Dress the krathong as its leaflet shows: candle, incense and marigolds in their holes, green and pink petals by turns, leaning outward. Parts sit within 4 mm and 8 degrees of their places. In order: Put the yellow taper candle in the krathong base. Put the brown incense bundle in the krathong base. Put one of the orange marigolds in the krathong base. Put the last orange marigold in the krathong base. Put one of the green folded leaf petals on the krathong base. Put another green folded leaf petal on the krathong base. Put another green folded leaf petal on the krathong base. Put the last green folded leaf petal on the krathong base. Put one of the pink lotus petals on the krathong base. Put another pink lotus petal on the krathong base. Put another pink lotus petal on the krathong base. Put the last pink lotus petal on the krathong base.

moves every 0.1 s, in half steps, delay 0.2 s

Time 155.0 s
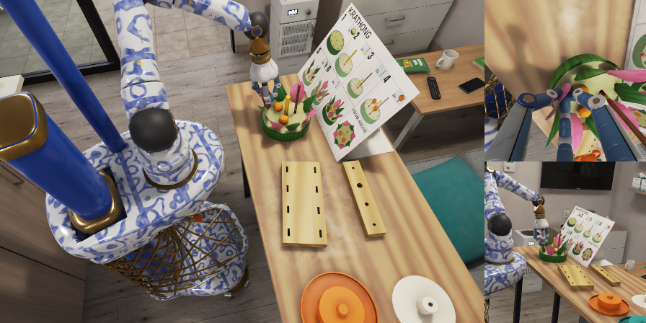C557 R516679427516598487582479446002t500487647i506503646m493503645e431586430

hold
R500498500t501512494i495494496m504494497
Rt500504498i498498499m501497499
R500496500t500499500i501500500m499500500
Rt500499500i501500500m499500500
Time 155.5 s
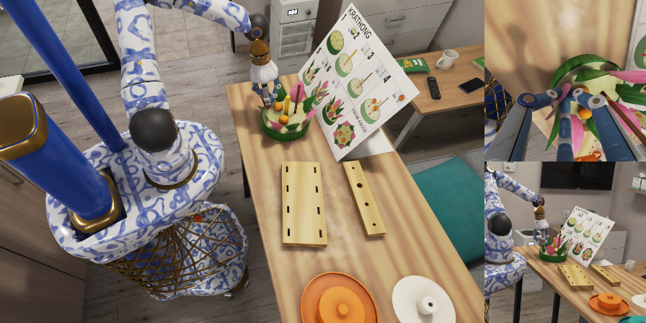C557 R516680427516598487582479446003t500487647i506503646m493504645e431586430

Rt500499500i502501500m498501500
Rt500498500i503501500m497501500
Rt500495499i507504500m493503500
Rt500492499i510506500m490505501
Rt500495499m492505501
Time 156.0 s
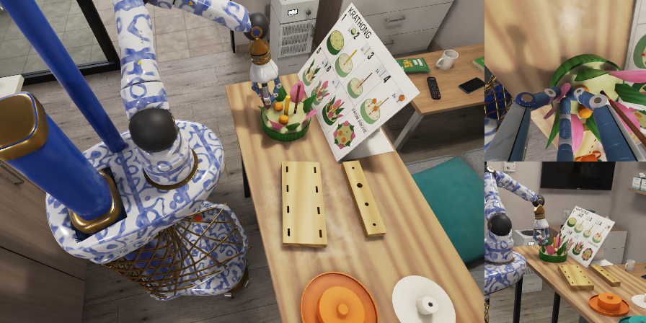C557 R516679427516598487582479446008t500484648i508505646m491505646e431586430

Rt500499500
hold
R500496500t500499500i503502500m497502500
R497492501
R494484504
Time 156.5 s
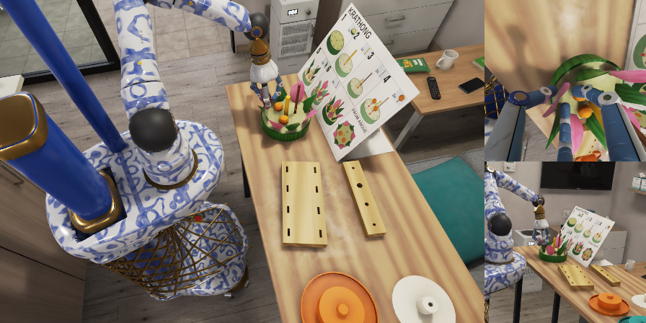C557 R516679427516598487582479446026t500478647i518511646m482510647e431586430

R490476506t500499500
R484464510
R478452514
R478444514505500498500
R484436510512498495500e467470464
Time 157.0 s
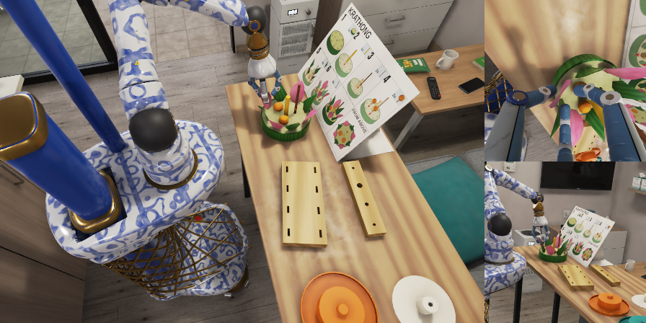C557 R514674429516598487582479446031t500476647i520512646m480512646e428584428

R496434505522494491500e471458450
R508434502533490487500
R523428498537490485500
R538420496532494485500
R545418500519498489500
